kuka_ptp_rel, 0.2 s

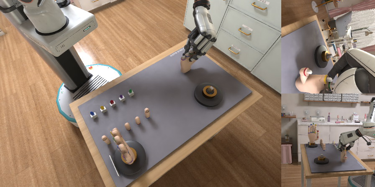R joints -38 66 52 -79 92 36, 705 272 837, -21 -58 -79, 95 -33 -1, 6, tips 22 46 176, 23 85 178, 9 62 99, -14 57 88, -30 57 79. Torso joints 518. Base. Camera 885 -257 1373, -38 37 -85, 79 61 -8

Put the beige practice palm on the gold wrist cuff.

PTP_REL {A1 -0.04, A2 -2.26, A3 1.02, A4 -0.55, A5 0.41, A6 -1.76}
GRIP(0.0)
SET_index({index_x 0.7, index_y -1.2, index_z 0.0})
SET_middle({middle_x 0.0, middle_y 0.0, middle_z -1.8})
SET_ring({ring_x 0.1, ring_y 1.0, ring_z -2.4})
SET_little({little_x -0.6, little_y 0.7, little_z -1.9})
